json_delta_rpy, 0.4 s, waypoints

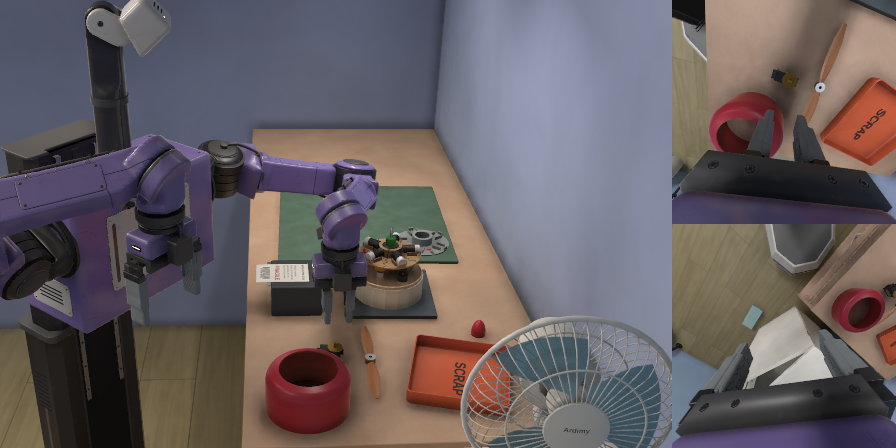R 375 -199 1137, 0 0 -100, 0 100 0, 94. L 430 172 940, 0 0 -100, 72 69 0, 30. Base. Camera 1163 -920 1803, -50 74 -45, 82 58 3

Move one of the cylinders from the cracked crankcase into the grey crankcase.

{"right": {"position": {"x": 0.0, "y": 0.1, "z": 0.0}, "rotation": {"roll": -0.1, "pitch": 0.0, "yaw": 0.0}}, "left": {"position": {"x": -23.7, "y": 182.0, "z": 21.3}, "rotation": {"roll": 0.2, "pitch": 0.5, "yaw": 7.3}}, "base": {"forward": -0.3, "left": 0.0, "turn_left": 0.0}}
